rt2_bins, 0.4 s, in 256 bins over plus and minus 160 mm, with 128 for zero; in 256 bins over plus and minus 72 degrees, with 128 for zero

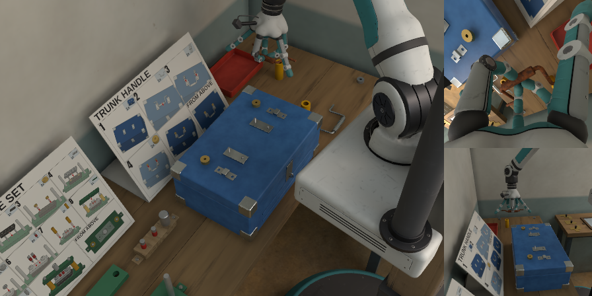R 585 -197 209, -3 23 -97, 10 -97 -23, 13, tips 0 -15 131, 107 -35 134, 8 12 132, -8 12 132, -107 -35 134. Base. Camera -197 744 1213, 48 -45 -75, -73 -68 -5

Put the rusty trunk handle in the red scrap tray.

0 189 105 128 136 128 77 255 128 128 128 128 128 128 128 128 128 128 128 128 128 128 128 128 128 128
